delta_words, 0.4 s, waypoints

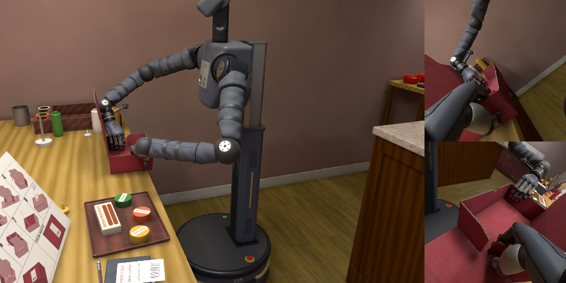R -424 682 1606, 12 99 5, 54 -3 -84, 0, tips 16 37 124, 21 53 126, 4 51 124, -12 47 121, -27 49 109. L -275 657 1384, -12 93 35, 28 37 -89, 9, tips 16 -40 122, 21 -63 125, 4 -64 124, -12 -66 121, -27 -68 109. Base. Camera 1480, 1 37 93, 100 -2 0

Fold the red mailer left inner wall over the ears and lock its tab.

R right 5 down 11 away 1 tipaway 0 close 1t499504499i499495498m500501501r499499500l500501500 L right 4 near 1 tipaway 0 close 9t504466480i500519493m501509497r500503499l500503500
